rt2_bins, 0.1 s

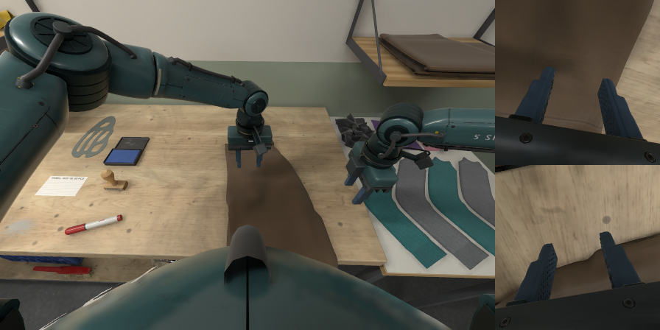R 397 -271 756, 0 -1 -100, -100 -2 0, 46. L 506 -4 742, 0 1 -100, -5 100 1, 46. Base. Head 0 49. Camera 107 0 1185, 66 0 -75, 0 -100 0

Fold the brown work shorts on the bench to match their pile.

0 128 127 130 128 128 128 149 132 125 129 128 129 142 148 128 128 128 128 128
